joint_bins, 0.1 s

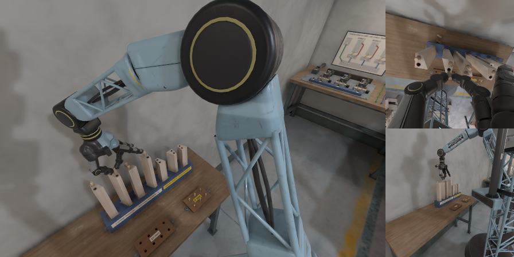R joints -21 23 34 102 -20 61 108, 492 446 356, 5 -6 -100, 71 -70 8, 6, tips 0 -15 176, 30 113 167, 0 14 179, -30 116 165. Torso joints 467. Base. Camera 25 193 908, 76 -10 -64, -13 -99 0

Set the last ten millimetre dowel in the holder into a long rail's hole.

128 127 128 131 127 123 129 0 128 128 128 128 128 128 128 128 128 128 128 128 128 128 128 128
